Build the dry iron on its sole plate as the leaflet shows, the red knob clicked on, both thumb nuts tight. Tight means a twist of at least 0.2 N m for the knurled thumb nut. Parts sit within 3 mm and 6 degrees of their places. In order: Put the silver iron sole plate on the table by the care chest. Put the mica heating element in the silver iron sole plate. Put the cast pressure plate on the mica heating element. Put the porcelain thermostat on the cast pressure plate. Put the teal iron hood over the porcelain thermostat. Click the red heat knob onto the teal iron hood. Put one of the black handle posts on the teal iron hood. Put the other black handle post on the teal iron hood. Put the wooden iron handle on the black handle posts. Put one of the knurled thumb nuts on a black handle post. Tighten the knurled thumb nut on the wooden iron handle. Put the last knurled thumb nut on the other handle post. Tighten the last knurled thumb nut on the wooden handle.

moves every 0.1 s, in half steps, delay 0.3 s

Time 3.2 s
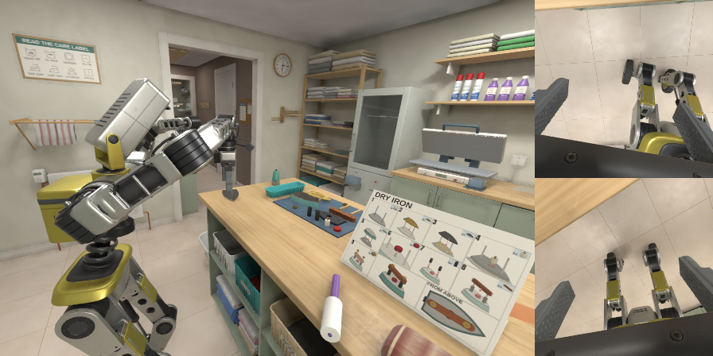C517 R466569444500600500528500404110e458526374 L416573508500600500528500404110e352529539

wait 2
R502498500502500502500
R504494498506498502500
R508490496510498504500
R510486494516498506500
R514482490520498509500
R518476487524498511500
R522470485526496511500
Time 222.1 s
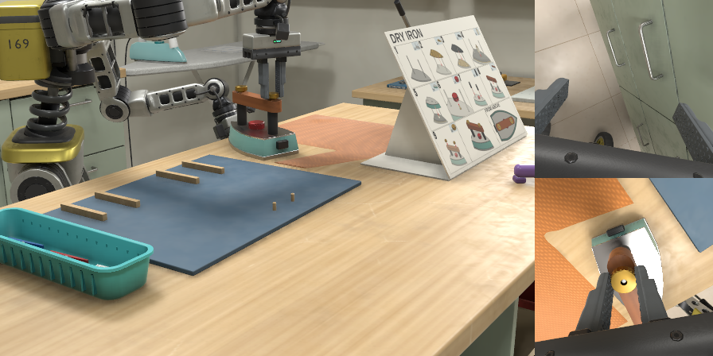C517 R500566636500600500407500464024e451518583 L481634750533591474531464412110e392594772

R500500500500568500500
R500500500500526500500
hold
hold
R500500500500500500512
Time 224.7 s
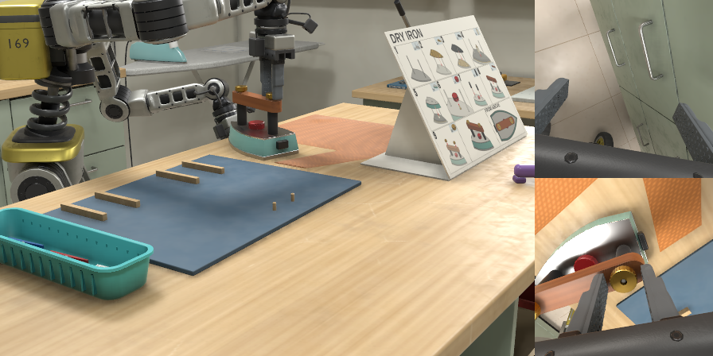C517 R500566636500600500556500417036e451519583 L481634750533591474531464412110e392594772

R500500500500388500500
R500500500501386498500
R500500500500386500500
R500500500500386500500e500500500
R500500500500386500500
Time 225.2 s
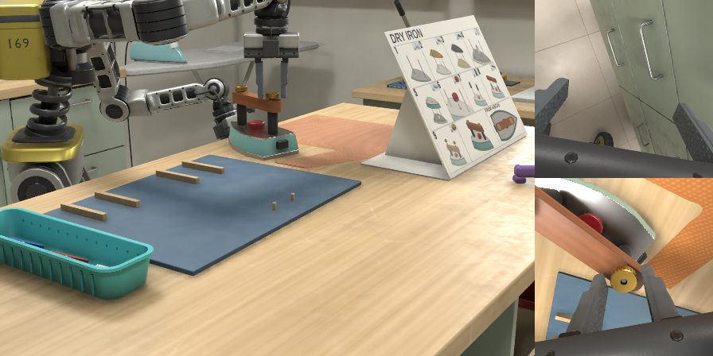C517 R500566636500600500600500505036e451520583 L481634750533591474531464412110e392594772

R500500500501386498500
R500502500500386500500e500502500
R500500500500386500500
R502498501500386500500
R500500500500388500500e500500500
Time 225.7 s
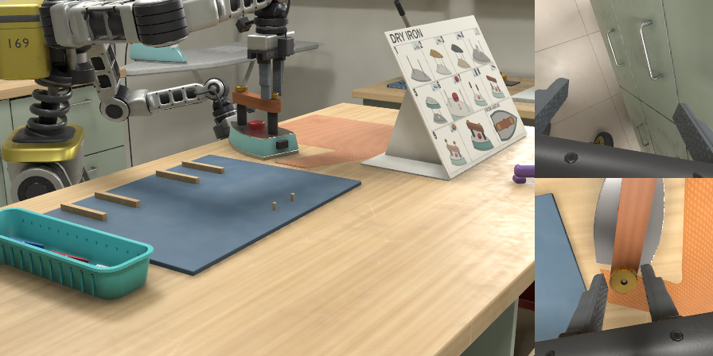C517 R500566636500600500545500589036e451521583 L481634750533591474531464412110e392594772

R500500500500394500500
R500500500500432500500
R500500500500474500500
R500500500
hold
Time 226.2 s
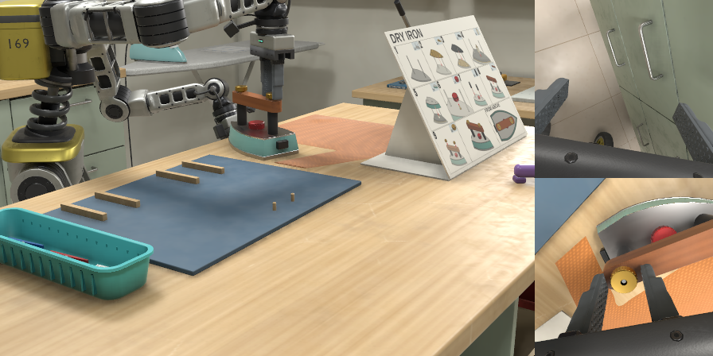C517 R500566636500600500448500585036e451521583 L481634750533591474531464412110e392594772

R500500500500502500464
hold
hold
hold
hold
hold
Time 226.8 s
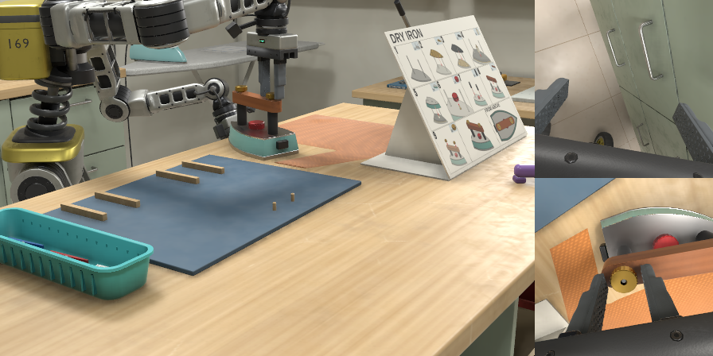C517 R500566636500600500439500579036e451522584 L481634750533591474531464412110e392594772

R500500500500506500500
R500500500500546500500
R500500500500588500500e498492499
R500500500500608500500
R500500500500612500500
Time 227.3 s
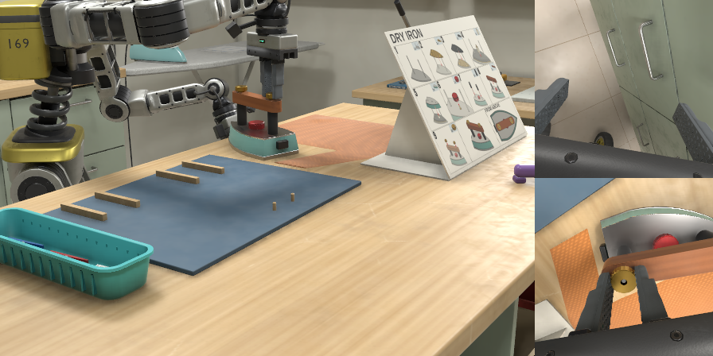C517 R500566636500600500440500580024e451522584 L481634750533591474531464412110e392594772

R500500500500614500500
R500500500500614500500
R500500500500612500500e500496500
R500500500500612500500
R500500500500614500500
